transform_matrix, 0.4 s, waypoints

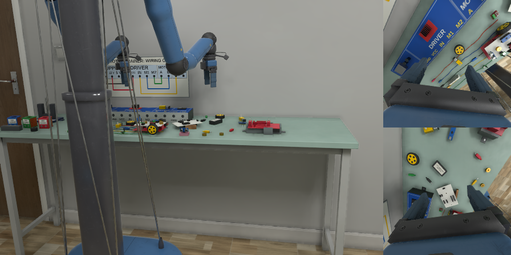R 514 -358 1026, 3 -1 -100, -89 -46 -2, 94. L 546 126 1026, 2 -2 -100, -85 -53 0, 94. Base. Camera -1348 -683 1270, 94 22 -24, 22 -98 -3
right matrix: 0.463 -0.886 0.027 0.514 -0.886 -0.463 -0.008 -0.358 0.019 -0.020 -1.000 1.026; gripper: 0.094
left matrix: 0.529 -0.849 0.015 0.546 -0.848 -0.529 -0.017 0.126 0.023 -0.004 -1.000 1.026; gripper: 0.094
base: 0.000 0.000 0.000

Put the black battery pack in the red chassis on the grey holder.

right matrix: 0.478 -0.877 0.044 0.522 -0.877 -0.479 -0.034 -0.358 0.051 -0.022 -0.998 1.020; gripper: 0.057
left matrix: 0.529 -0.849 0.014 0.547 -0.848 -0.529 -0.018 0.127 0.023 -0.003 -1.000 1.025
